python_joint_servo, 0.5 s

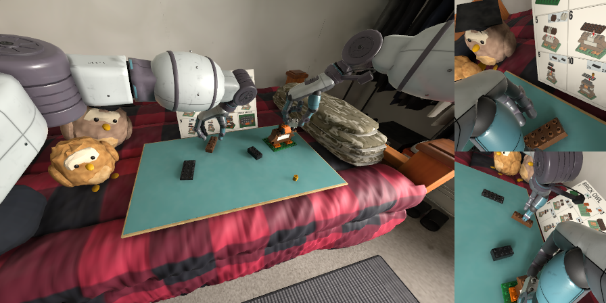R joints -30 110 70 102 120 -60 -39, 717 -344 177, -1 -1 -100, 45 89 -1, 13, tips 21 35 153, 23 82 154, 9 55 79. L joints 135 11 -105 85 76 -107 140, 804 -34 83, 1 0 -100, -36 -93 0, 48, tips 22 -23 153, 34 -92 155, 9 -91 154. Torso joints 271. Camera 263 -13 480, 73 -12 -68, -16 -99 0
right.servo_j([-0.532, 1.925, 1.214, 1.774, 2.092, -1.047, -0.677])
right.gripper.move(0.013)
right.move_thumb(0.021, 0.035, 0.153)
right.move_index(0.023, 0.082, 0.154)
right.move_middle(0.009, 0.055, 0.079)
left.servo_j([2.357, 0.186, -1.832, 1.481, 1.329, -1.859, 2.452])
left.gripper.move(0.048)
left.move_thumb(0.022, -0.023, 0.153)
left.move_index(0.034, -0.092, 0.155)
left.move_middle(0.009, -0.091, 0.154)
torso.move(0.271)

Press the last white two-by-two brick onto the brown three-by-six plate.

right.servo_j([-0.452, 1.939, 1.130, 1.856, 1.833, -0.898, -0.169])
right.gripper.move(0.000)
right.move_thumb(0.022, 0.045, 0.151)
right.move_index(0.024, 0.072, 0.152)
left.gripper.move(0.045)
left.move_thumb(0.022, -0.026, 0.153)
left.move_index(0.034, -0.090, 0.155)
left.move_middle(0.010, -0.091, 0.154)
